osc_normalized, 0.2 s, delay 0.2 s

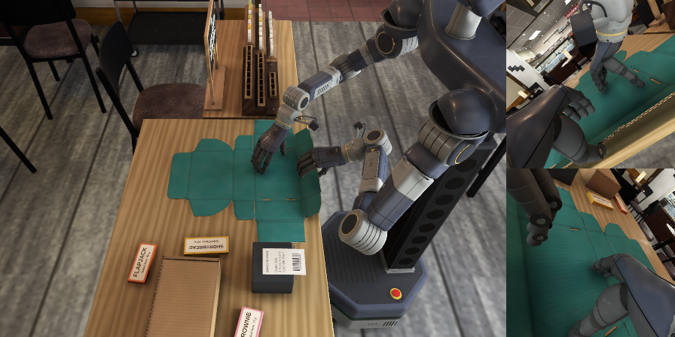R 445 -76 815, 2 2 -100, 71 71 3, 96, tips 15 -11 123, 21 106 124, 4 109 125, -13 107 122, -28 104 102. L 331 4 860, 37 -3 -93, -93 8 -37, 53, tips 14 -10 124, 21 -77 125, 4 -78 125, -12 -78 122, -27 -80 110. Base. Camera 548 828 1843, -2 -65 -76, -100 3 0

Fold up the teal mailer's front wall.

[0.000, 0.000, 0.000, 0.000, 0.000, 0.000, -1.00, 0.001, -0.007, -0.002, 0.000, 0.000, 0.000, 0.000, -0.006, 0.000, 0.000, 0.000, 0.000, 0.000, 0.000, 0.000, 0.000, 0.000, 0.000, 0.000, 0.000, 0.000, 0.35, 0.005, -0.010, -0.001, 0.000, 0.000, 0.000, 0.000, 0.000, 0.000, 0.000, 0.000, 0.000, 0.000, 0.000, 0.000, 0.000, 0.000, 0.000]
